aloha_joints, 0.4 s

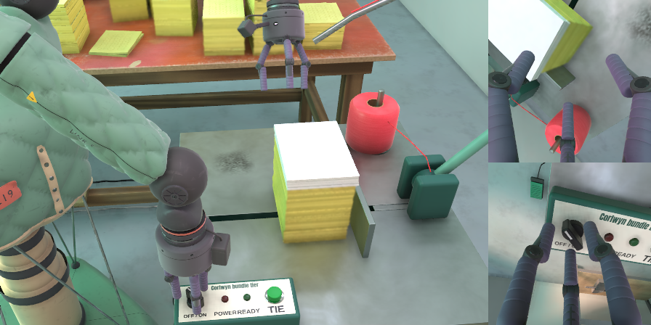R joints -19 56 23 67 -28 44 40, 577 46 59, 0 0 -100, 0 100 0, 37. L joints 45 16 11 101 28 42 37, 453 453 210, 37 -38 -85, -91 -32 -26, 83. Torso joints 222. Camera 954 -261 705, -51 59 -62, 76 65 -1
[0.788, 0.271, 0.196, 1.760, 0.480, 0.738, 0.648, 0.81, -0.324, 0.975, 0.402, 1.163, -0.487, 0.775, 0.704, 0.37, 0.222]

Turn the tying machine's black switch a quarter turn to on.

[0.789, 0.272, 0.196, 1.760, 0.480, 0.739, 0.648, 0.81, -0.322, 0.983, 0.403, 1.159, -0.490, 0.772, 0.697, 0.00, 0.222]
